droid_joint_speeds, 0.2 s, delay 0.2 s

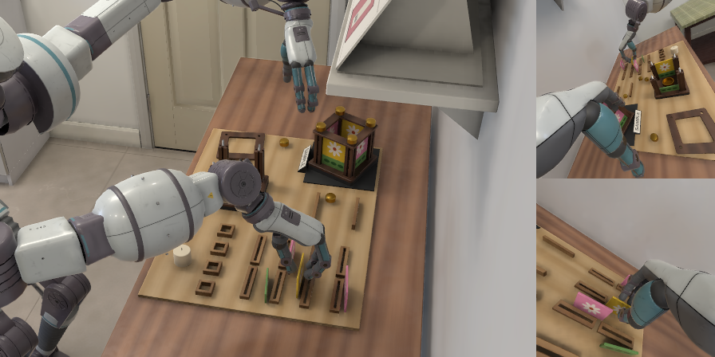R joints 137 22 -95 85 70 -62 51, 898 75 66, 5 3 -100, 95 32 5, 16, tips 21 40 153, 34 76 155, 9 76 155. L joints 24 102 25 98 125 -68 -33, 652 514 166, 0 -2 -100, -72 70 -1, 119, tips 21 14 152, 30 -130 154, 6 -130 154. Torso joints 285. Base. Camera 1351 -858 1114, -39 68 -62, 87 49 0

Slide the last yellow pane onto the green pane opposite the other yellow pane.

[0.00, 0.00, 0.00, 0.00, 0.00, 0.00, 0.00, 1.00, 0.001, 0.015, 0.000, 0.000, -0.016, 0.000, 0.000, -0.017, 0.000, 0.00, 0.00, 0.00, 0.00, 0.00, 0.00, 0.00, 0.00, 0.000, 0.000, 0.000, 0.000, 0.000, 0.000, 0.000, 0.000, 0.000, 0.000, 0.000, 0.000, 0.00]
